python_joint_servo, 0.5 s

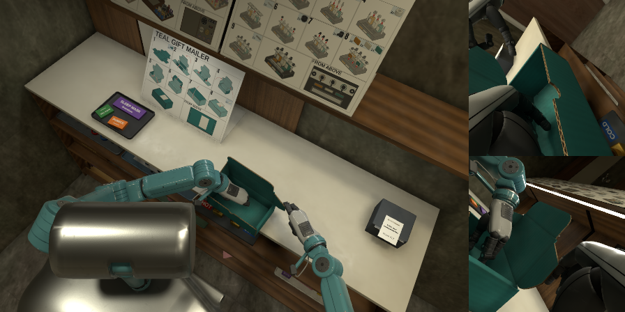R joints 29 52 -45 105 104 -15 -60, 505 -149 903, 45 44 -78, 43 66 62, 33, tips 15 14 125, 15 80 125, 6 43 74. L joints 38 19 -47 95 43 -64 -34, 488 31 818, 25 6 -97, -24 97 0, 30, tips 14 -15 125, 15 -76 126, 6 -44 74. Torso joints 312. Base. Camera 17 -193 1945, 47 25 -85, 53 -84 5
right.servo_j([0.507, 0.915, -0.779, 1.837, 1.810, -0.264, -1.045])
right.gripper.move(0.033)
right.move_thumb(0.015, 0.014, 0.125)
right.move_index(0.015, 0.080, 0.125)
right.move_middle(0.006, 0.043, 0.074)
left.servo_j([0.668, 0.329, -0.825, 1.655, 0.749, -1.111, -0.601])
left.gripper.move(0.030)
left.move_thumb(0.014, -0.015, 0.125)
left.move_index(0.015, -0.076, 0.126)
left.move_middle(0.006, -0.044, 0.074)
torso.move(0.312)
base.move(0.000, 0.000, 0.000)

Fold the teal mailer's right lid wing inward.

right.servo_j([0.563, 0.991, -0.945, 1.936, 1.641, -0.121, -0.838])
right.move_thumb(0.015, 0.013, 0.125)
left.servo_j([0.657, 0.329, -0.828, 1.614, 0.765, -1.078, -0.633])
left.gripper.move(0.027)
left.move_thumb(0.016, -0.020, 0.125)
left.move_index(0.016, -0.079, 0.126)
left.move_middle(0.007, -0.044, 0.074)
